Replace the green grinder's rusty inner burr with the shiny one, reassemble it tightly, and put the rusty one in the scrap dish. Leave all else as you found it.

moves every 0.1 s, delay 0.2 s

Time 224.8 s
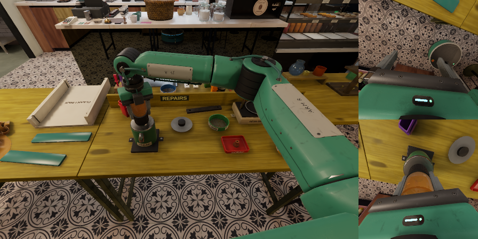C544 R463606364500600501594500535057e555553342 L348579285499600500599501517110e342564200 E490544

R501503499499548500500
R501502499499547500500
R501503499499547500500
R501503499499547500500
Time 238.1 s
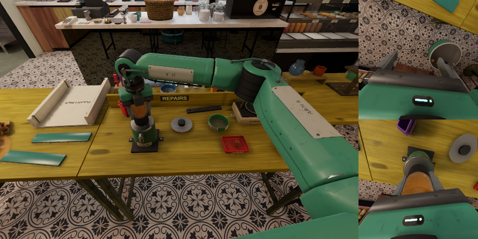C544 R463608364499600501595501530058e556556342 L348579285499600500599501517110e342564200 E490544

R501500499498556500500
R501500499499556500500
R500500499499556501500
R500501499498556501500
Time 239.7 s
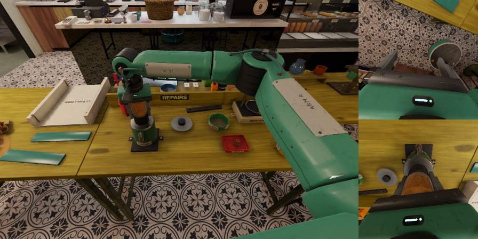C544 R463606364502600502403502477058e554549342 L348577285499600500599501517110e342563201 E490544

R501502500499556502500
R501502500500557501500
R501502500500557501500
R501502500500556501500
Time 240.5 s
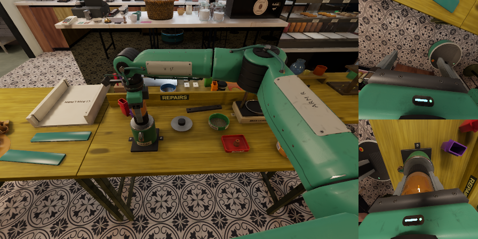C544 R463607364500600500491500600058e554546342 L348577285499600500599501517110e342563201 E490544

hold
hold
R501499499500500500500
hold
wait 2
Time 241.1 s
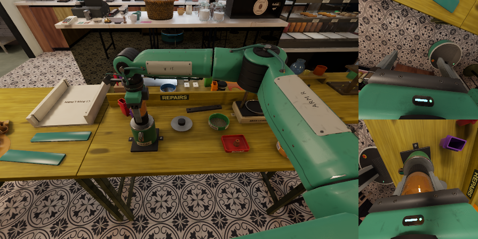C544 R463607364500600500496500600058e554546342 L348577285499600500599501517110e342563201 E490544

R501500499500476500511
R501501499500453501500
R502501499500444501500
R502500500501444500500
R501499500501444500500
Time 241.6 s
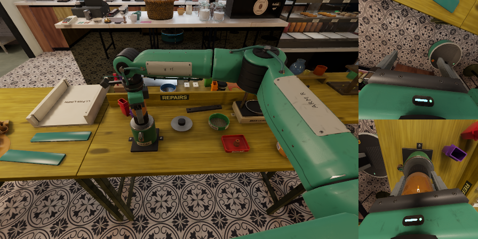C544 R463607364500600500463500593069e555547342 L348577285499600500599501517110e342563201 E490544

R501499499501444500500
R501499499501444500500
R502499499501444501500
R502499499501444501500
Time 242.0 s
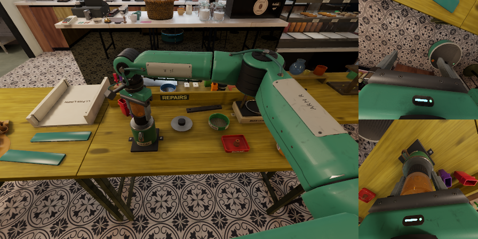C544 R463607364500600500406500535069e554549342 L348577285499600500599501517110e342563201 E490544

R501499500501444500500
R501499500501444500500
R501499499501444500500
R501499499501444500500
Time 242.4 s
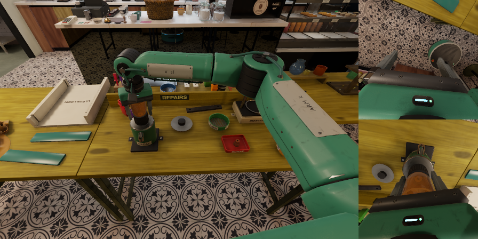C544 R463607364500600501411501455069e555551342 L348577285499600500599501517110e342563201 E490544

R501498499501444500500
R501498499500444501500
R501499499500444501500
R501499500501445500500
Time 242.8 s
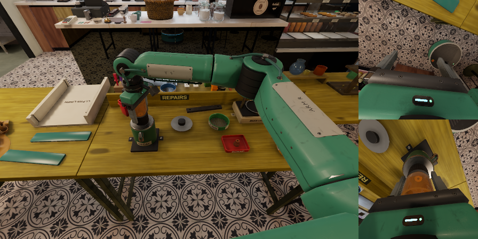C544 R463607364500600502473502404069e555552342 L348577285499600500599501517110e342563201 E490544

R501499499501444500500
R501499499501444500500
R502499499501444500500
R502499499501444500500
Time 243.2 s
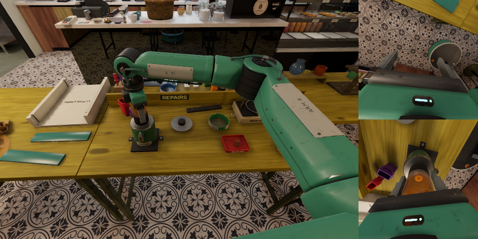C544 R463607364499600501553502415069e555553342 L348577285499600500599501517110e342563201 E490544

R501499499501444500500
R501499499500444500500
R501498499500444500500
R501499499501444500500
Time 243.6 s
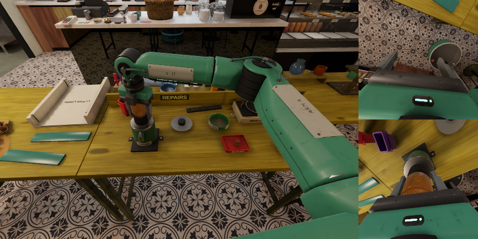C544 R463607364499600501598501482069e556554342 L348577285499600500599501517110e342563201 E490544

R501499500501444500500
R501499499501444500500
R501499499501452500482
R502499499500490500500
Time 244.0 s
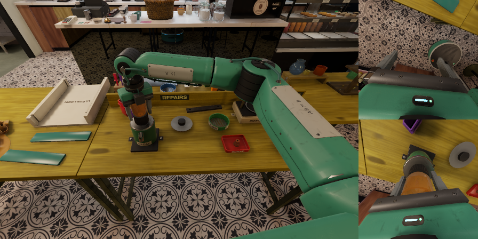C544 R463607364499600500580500561069e555555342 L348577285499600500599501517110e342563201 E490544

R502499499499531500500
R502499499499552500500
R501499499499556500500e500496499
R501499499499556501500 Le499496501
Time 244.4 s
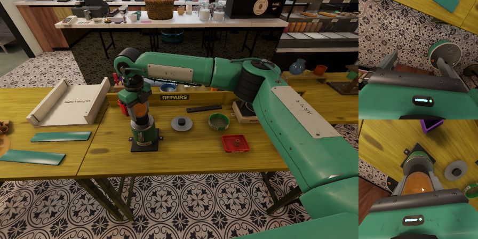C544 R463607364499600500568500574057e555555342 L348577285499600500599500517110e342563201 E490544

R501499499499556501500
R501499499499556501500
R501499499499556501500
R500500499499556501500
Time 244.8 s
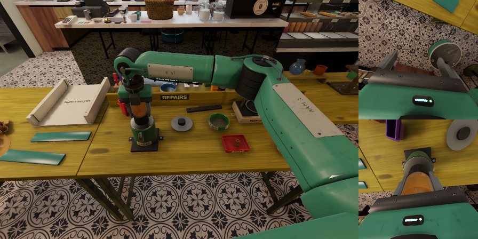C544 R463607364500600501599500510057e555553342 L348577285499600500599501517110e342563200 E490544

R500500499499556501500
R500500499499556501500
R500501499499556501500
R500501499499556502500
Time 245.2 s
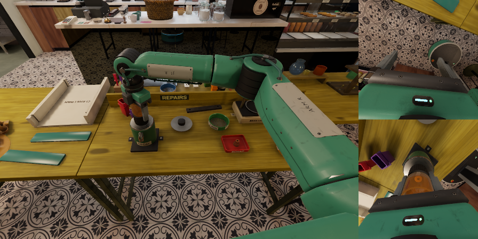C544 R463607365500600502567501426057e555552342 L348577285499600500599501517110e342563200 E490544

R500501499499556502500
R500501499499556502500
R500502500499556502500
R500502500499556502500
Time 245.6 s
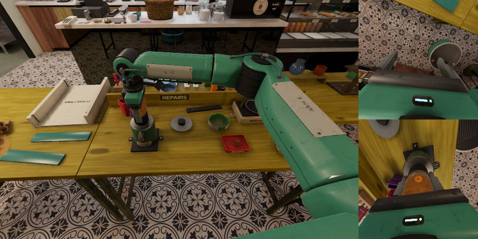C544 R463607364501600502501502400057e555551342 L348577285499600500599501517110e342563201 E490544

R500502500499557502500
R500502500499557501500
R500502500500556501500
R500502500500556501500
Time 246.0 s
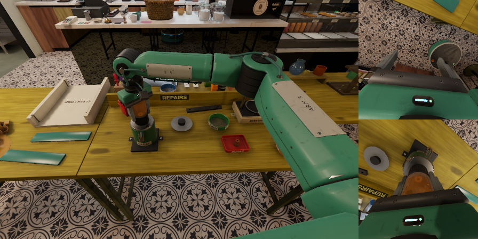C544 R463607364501600501420502440057e554551342 L348577285499600500599500517110e342563201 E490544

R500502500500556501500
R500502500500556501500
R501499499500490500500
R501499499500469500504
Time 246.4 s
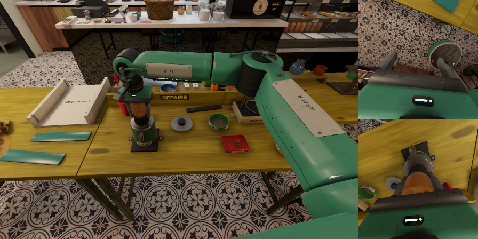C544 R463607364501600500401501516057e554550342 L348577285499600500599501517110e342563201 E490544

R501499498500477500500
hold
hold
R501500497499494500510
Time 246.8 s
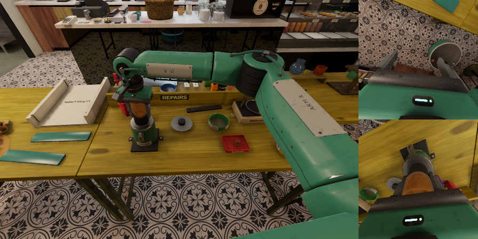C544 R463607365501600501401501512058e555550342 L348577285499600500599500517110e342563200 E490544

R501500497499494500508
R501497499
R501489499499498500500
R501482499498499501500
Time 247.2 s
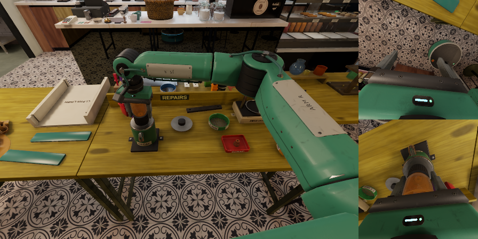C544 R463607364501600501400501508065e555550342 L348577285499600500599500517110e342563200 E490544

R501480499
R502483499
R501490499
R501496499
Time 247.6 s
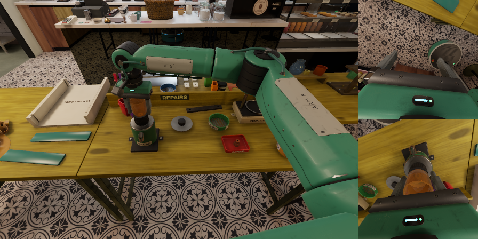C544 R463601364500600499400500507065e555548342 L348577285499600500599500517110e342563200 E490544

hold
R501499499500500500485
hold
hold
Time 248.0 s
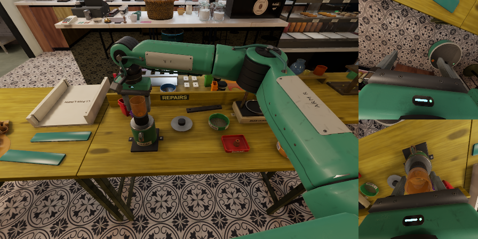C544 R463599364500600499400500507065e555546342 L348577285499600500599500517110e342563200 E490544

hold
R501500499
R501502499
R501504499
R501507499
R501508499
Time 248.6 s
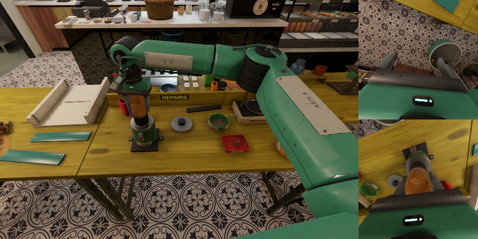C544 R463599364500600499400500507057e554546342 L348577285499600500599501517110e342563200 E490544

hold
hold
R501500500500500500500
hold
hold
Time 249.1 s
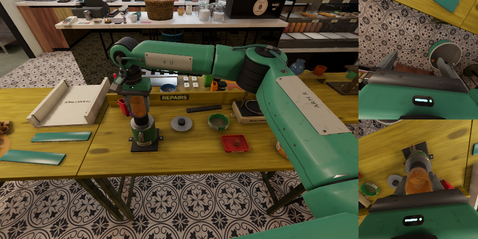C544 R463599364500600500400500507057e554546342 L348577285499600500599501517110e342563201 E490544

hold
R501499499
hold
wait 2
R501499499500500500512
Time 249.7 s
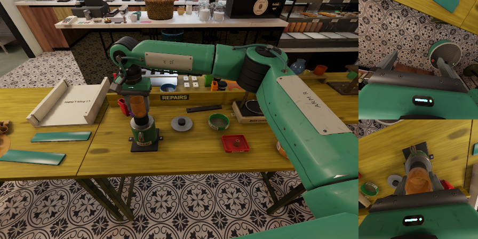C544 R463599364500600500400500507057e554546341 L348577285499600500599501517110e342563200 E490544

hold
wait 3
R502498499
R502496499499500500500
R501487500
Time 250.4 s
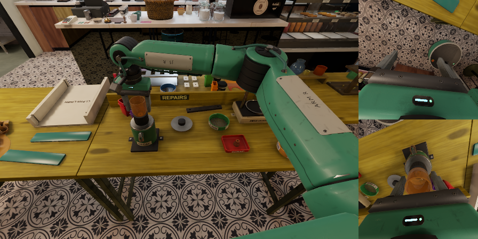C544 R463599364500600500400501507069e554546341 L348577285499600500599500517110e342563200 E490544

R501477500
R501470499
R501468499
R504468496500497501500
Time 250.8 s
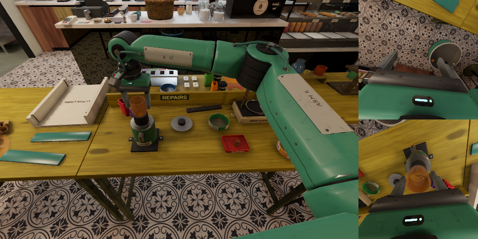C544 R463594364501600499400501507069e554544341 L348577285499600500599501517110e342563200 E490544

R507469492500493501516
R514474485501489500500
R521481475501487500500
R527489469500486500500
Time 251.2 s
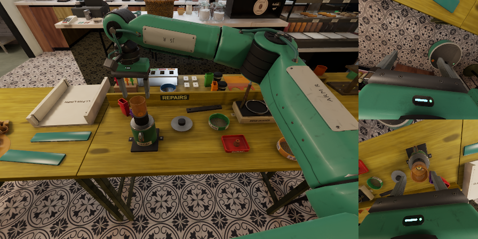C544 R464581363500600499400500502073e555537340 L348577285499600500599500517110e342563200 E490544

R529495466500485500500
R526498469500487500500
R520500476499491500500
R512500485499495500500
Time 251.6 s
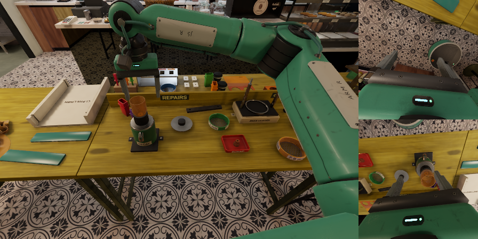C544 R474575351500600500402500481085e566535340 L348577285499600500599500517110e342563200 E490544

R506500493
hold
hold
hold
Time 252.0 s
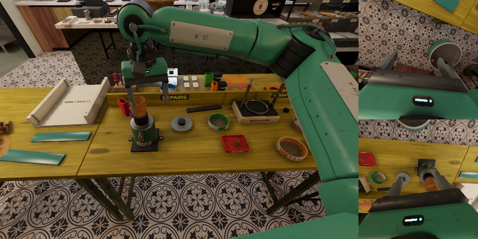C544 R479575344500600499404500473085e572535339 L348577285499600500599500517110e342563200 E490544

hold
hold
hold
hold
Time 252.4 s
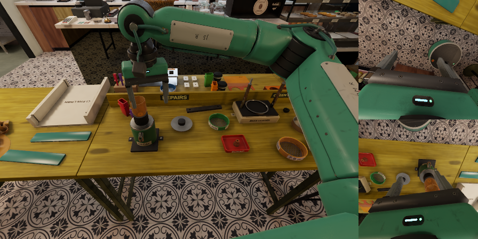C544 R479575344500600499404500473085e572535339 L348577285499600500599500517110e342563200 E490544

hold
hold
hold
hold
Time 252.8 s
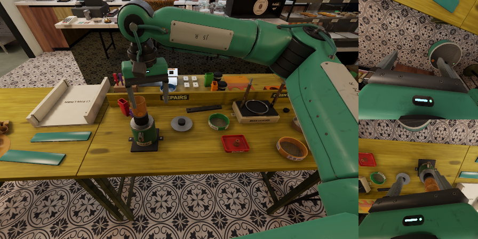C544 R479575344500600499404500473085e572535339 L348577285499600500599500517110e342563200 E490544

done
